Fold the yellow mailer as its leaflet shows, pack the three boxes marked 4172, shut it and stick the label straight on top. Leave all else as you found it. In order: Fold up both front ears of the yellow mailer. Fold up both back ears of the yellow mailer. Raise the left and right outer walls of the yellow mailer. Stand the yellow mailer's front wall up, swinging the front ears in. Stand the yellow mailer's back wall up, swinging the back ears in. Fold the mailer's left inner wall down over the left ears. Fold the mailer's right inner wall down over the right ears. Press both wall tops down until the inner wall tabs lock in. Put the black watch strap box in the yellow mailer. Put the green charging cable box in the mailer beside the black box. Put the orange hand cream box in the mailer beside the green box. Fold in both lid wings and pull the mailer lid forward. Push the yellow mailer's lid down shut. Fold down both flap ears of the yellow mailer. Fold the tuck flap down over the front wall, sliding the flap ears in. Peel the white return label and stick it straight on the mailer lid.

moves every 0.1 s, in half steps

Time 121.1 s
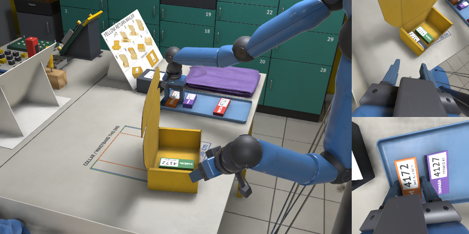C531 R502717648504599513595500470057e567636602 L520678470464574556584500554055e610665465

hold
R500498500
hold
hold
R500500500500500500497
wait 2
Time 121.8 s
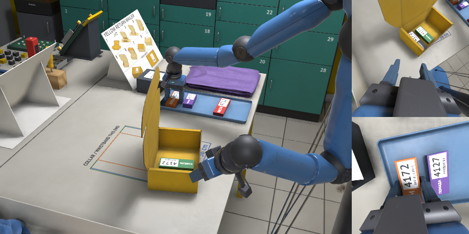C531 R502717648504599513595500470054e566635602 L520678470464574556584500554055e610665465

R500498500500500500497
hold
R500500500500500500497
hold
R501500499500500500497
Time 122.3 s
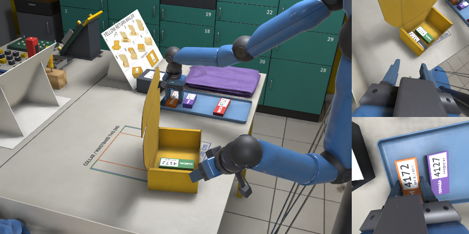C531 R502717648504599513595500470045e566635603 L520678470464574556584500554055e610665465

hold
R500498500500500500497
hold
R500498500500500500497
R501486501501500501497
R501462501501500501497
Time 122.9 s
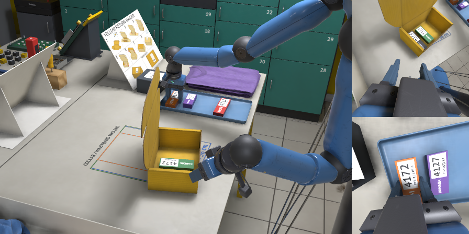C531 R502716648504599514595501470045e567636602 L520678470464574556584500554055e610665465

R503440494500498503497
R502422483499492507497
R506416473498486511497
R508418453495474517497
R511428429494460522497
